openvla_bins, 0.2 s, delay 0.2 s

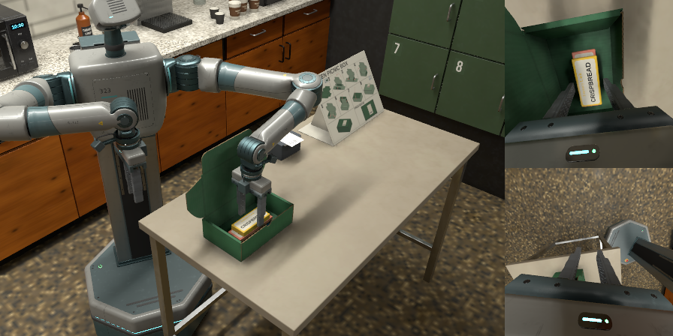R -335 73 1463, -1 82 57, -51 -49 70, 39. L -5 159 1675, -1 82 57, 74 39 -55, 72. Base. Camera 1155, 1 -82 -57

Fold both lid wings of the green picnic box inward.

128 128 128 128 128 128 77 135 92 119 128 142 137 131 128 128 128
